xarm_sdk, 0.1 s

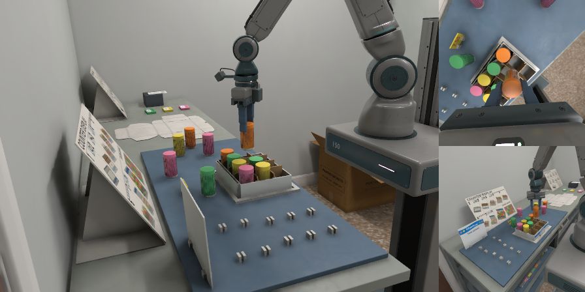R 414 -174 175, 0 -1 -100, -73 -69 0, 40. Camera 827 777 467, -31 -90 -32, -94 34 -5
arm.set_servo_cartesian([413.7, -173.7, 175.2, 180.0, -0.4, -46.6])
arm.set_gripper_position(312)

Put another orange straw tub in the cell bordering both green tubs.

arm.set_servo_cartesian([419.0, -154.4, 167.2, 180.2, -0.2, -46.7])
arm.set_gripper_position(293)
